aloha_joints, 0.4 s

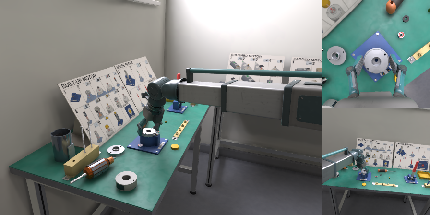R joints 20 83 138 137 -9 -61 -160, 807 -309 67, 32 -25 -91, -61 -79 1, 68. Torso joints 651. Base. Camera 452 498 500, 33 -88 -35, -93 -35 2
[0.351, 1.453, 0.138, 0.137, -0.150, -1.059, -2.787, 0.71, 0.651, 0.000, 0.000, 0.000]

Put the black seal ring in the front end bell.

[0.349, 1.451, 0.138, 0.138, -0.157, -1.061, -2.783, 0.89, 0.651, 0.000, 0.000, 0.000]
